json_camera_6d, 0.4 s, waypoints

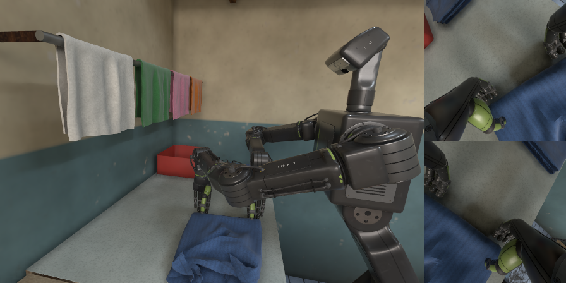R 150 288 813, -12 93 -34, 11 35 93, 50, tips 15 14 124, 21 79 126, 4 79 125, -13 80 122, -27 81 109. L -33 274 845, -10 94 -33, -11 -34 -93, 50, tips 15 -14 124, 21 -79 125, 4 -80 125, -12 -80 121, -28 -82 109. Base. Camera 487, 4 -98 -21
{"right": {"position": [0.150, 0.288, 0.813], "rotation": [-0.986, -0.071, 0.149, 0.115, 0.350, 0.930], "gripper": 0.050, "thumb": [0.015, 0.014, 0.124], "index": [0.021, 0.079, 0.126], "middle": [0.004, 0.079, 0.125], "ring": [-0.013, 0.080, 0.122], "little": [-0.027, 0.081, 0.109]}, "left": {"position": [-0.033, 0.274, 0.845], "rotation": [0.989, 0.058, -0.136, -0.108, -0.344, -0.933], "gripper": 0.050, "thumb": [0.015, -0.014, 0.124], "index": [0.021, -0.079, 0.125], "middle": [0.004, -0.080, 0.125], "ring": [-0.012, -0.080, 0.121], "little": [-0.028, -0.082, 0.109]}, "base": [0.000, 0.000, 0.000]}

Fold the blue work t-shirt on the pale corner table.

{"right": {"position": [0.150, 0.293, 0.815], "rotation": [-0.986, -0.071, 0.148, 0.115, 0.350, 0.930], "gripper": 0.050, "thumb": [0.015, 0.015, 0.124], "index": [0.021, 0.079, 0.126], "middle": [0.004, 0.079, 0.125], "ring": [-0.013, 0.080, 0.122], "little": [-0.027, 0.082, 0.109]}, "left": {"position": [-0.033, 0.280, 0.846], "rotation": [0.989, 0.060, -0.135, -0.107, -0.343, -0.933], "gripper": 0.051, "thumb": [0.015, -0.014, 0.124], "index": [0.021, -0.079, 0.125], "middle": [0.004, -0.080, 0.125], "ring": [-0.012, -0.080, 0.121], "little": [-0.028, -0.082, 0.109]}, "base": [0.000, 0.000, 0.000]}
